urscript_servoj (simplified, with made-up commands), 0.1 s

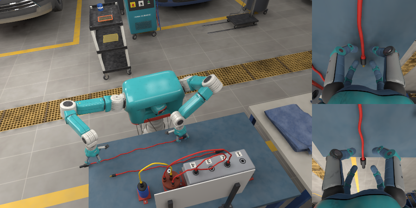R joints 103 105 -87 114 -81 94 -104, 391 -490 62, 2 -19 -98, 68 -72 15, 54, tips 0 -34 123, 34 0 123, 0 34 123, -33 0 123. L joints 134 40 -111 112 -59 66 -55, 385 95 15, 0 15 -99, -72 -68 -11, 41, tips 0 27 123, 27 0 123, 0 -28 123, -28 0 123. Torso joints 256. Base. Camera 1148 -230 1213, -68 15 -72, 28 96 -6
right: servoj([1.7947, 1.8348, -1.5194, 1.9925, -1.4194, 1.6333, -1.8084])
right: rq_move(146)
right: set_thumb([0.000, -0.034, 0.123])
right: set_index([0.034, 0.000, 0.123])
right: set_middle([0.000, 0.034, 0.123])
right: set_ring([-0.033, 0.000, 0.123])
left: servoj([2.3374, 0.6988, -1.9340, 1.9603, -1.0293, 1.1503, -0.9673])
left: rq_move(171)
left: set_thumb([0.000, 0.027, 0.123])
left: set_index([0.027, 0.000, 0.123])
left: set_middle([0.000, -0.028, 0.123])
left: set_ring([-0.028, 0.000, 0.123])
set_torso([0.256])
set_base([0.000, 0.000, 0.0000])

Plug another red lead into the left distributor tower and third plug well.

right: servoj([1.7956, 1.8332, -1.5185, 1.9910, -1.4190, 1.6351, -1.8081])
left: servoj([2.3336, 0.6936, -1.9401, 1.9613, -1.0356, 1.1472, -0.9625])
left: rq_move(217)
left: set_thumb([0.000, 0.017, 0.124])
left: set_index([0.017, 0.000, 0.124])
left: set_middle([0.000, -0.015, 0.123])
left: set_ring([-0.016, 0.000, 0.123])
